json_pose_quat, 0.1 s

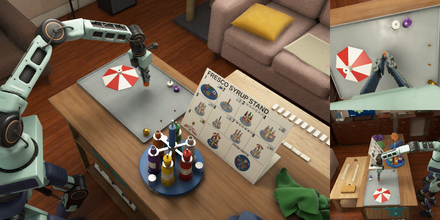R 571 409 97, 13 9 -99, 57 -82 0, 7. Base. Camera 376 -715 1184, 16 63 -76, 97 -26 -1
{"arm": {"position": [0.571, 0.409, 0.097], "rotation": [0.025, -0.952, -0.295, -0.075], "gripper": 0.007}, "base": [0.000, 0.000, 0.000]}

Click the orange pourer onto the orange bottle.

{"arm": {"position": [0.566, 0.362, 0.119], "rotation": [0.020, -0.962, -0.262, -0.071], "gripper": 0.000}}
